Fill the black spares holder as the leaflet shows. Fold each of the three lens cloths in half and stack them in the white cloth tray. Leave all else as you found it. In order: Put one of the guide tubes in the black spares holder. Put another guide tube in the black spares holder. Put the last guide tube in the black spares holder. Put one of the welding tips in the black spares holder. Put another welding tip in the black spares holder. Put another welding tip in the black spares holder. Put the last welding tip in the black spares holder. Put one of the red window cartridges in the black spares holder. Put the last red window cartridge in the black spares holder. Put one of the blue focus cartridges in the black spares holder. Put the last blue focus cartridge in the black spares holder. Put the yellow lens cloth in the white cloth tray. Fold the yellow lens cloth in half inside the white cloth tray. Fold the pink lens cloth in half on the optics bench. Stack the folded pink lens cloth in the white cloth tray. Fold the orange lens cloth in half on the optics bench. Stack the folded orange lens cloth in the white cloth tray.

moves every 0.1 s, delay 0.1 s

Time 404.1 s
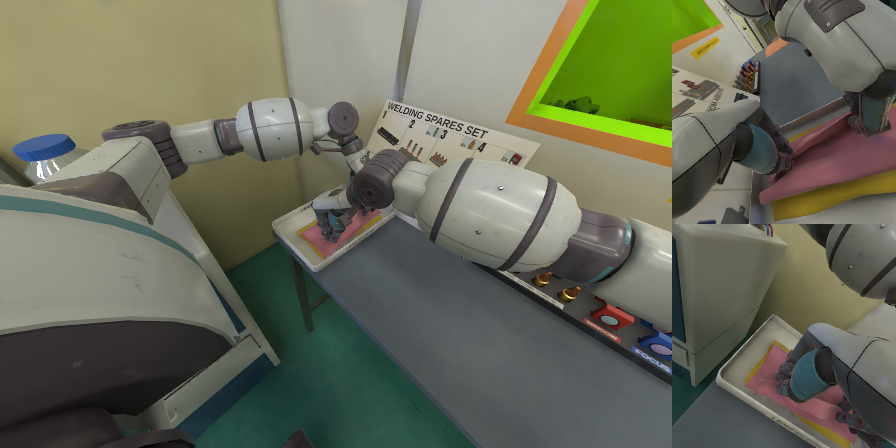C546 R494612351500600500429500570000t521546654i530563655m506561655e601551262 L521611379500600500424500565000t522452655i530434656m506437655e397558363 E548545

R496486503 L498486501500503500500
R494486503 L498487502500503500500
R493487504 L498487502
R494488504e495489506 L497488502500502500500
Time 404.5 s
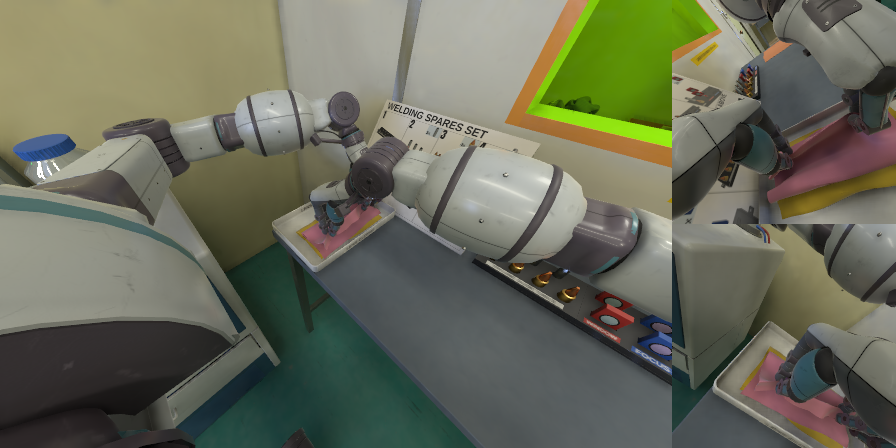C546 R492607353500600500429500570000t521546654i530563655m506561655e600549263 L520606380500600500427500568000t522452655i530434656m506437655e398557364 E548545

R495489503 L497489502500502501500
R496491502 L498491502500502501500
R497495502 L499494501
R498497501 L500497500500501500500
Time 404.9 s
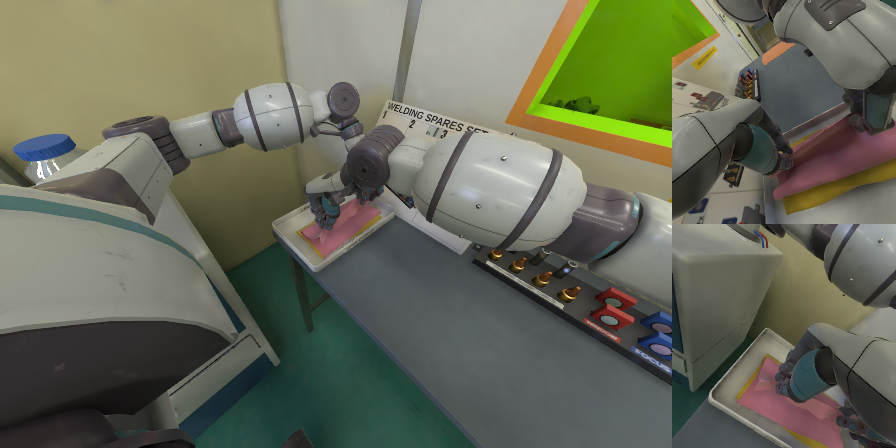C546 R490603354500600500429500570000t521546654i530563655m506561655e599545265 L519602380499600500429500570000t522452655i530434656m506437655e399556364 E548545

R499499500 L500499500
hold
hold
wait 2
R499498501 L500499501
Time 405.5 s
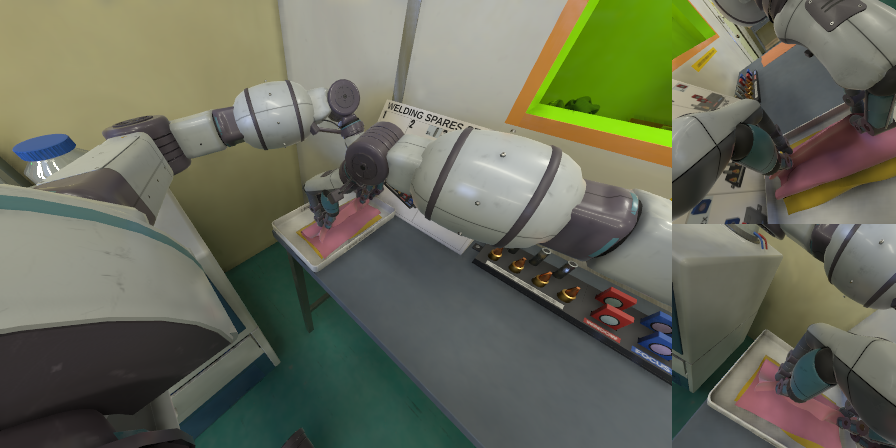C546 R490602354500600500429500570000t521546654i530563655m506561655e598545265 L519601381499600500429500571000t522452655i530434656m506437655e399556364 E548545

R499496502 L499496502
R497493503 L498493503
R497491503 L496491504
R495488505500501500500 L495488505
